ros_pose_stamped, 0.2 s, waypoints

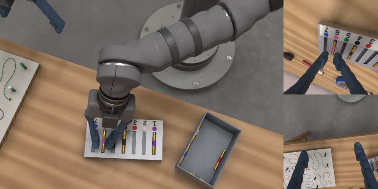R 557 -341 974, 0 0 -100, -8 100 0, 124. L 750 -87 856, 48 -3 -88, -30 93 -20, 14. Camera 817 35 1618, -27 -10 -96, -37 93 1
right_pose: {position: {x: 0.5566, y: -0.3411, z: 0.9738}, orientation: {x: -0.041, y: 0.999, z: 0.000, w: 0.000}}
right_gripper: {position: 0.1240}
left_pose: {position: {x: 0.7502, y: -0.0872, z: 0.8561}, orientation: {x: -0.173, y: 0.953, z: -0.061, w: 0.242}}
left_gripper: {position: 0.0144}

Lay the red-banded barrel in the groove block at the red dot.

right_pose: {position: {x: 0.5564, y: -0.3412, z: 0.9738}, orientation: {x: -0.041, y: 0.999, z: 0.000, w: 0.000}}
left_pose: {position: {x: 0.7505, y: -0.0873, z: 0.8789}, orientation: {x: -0.173, y: 0.953, z: -0.060, w: 0.241}}
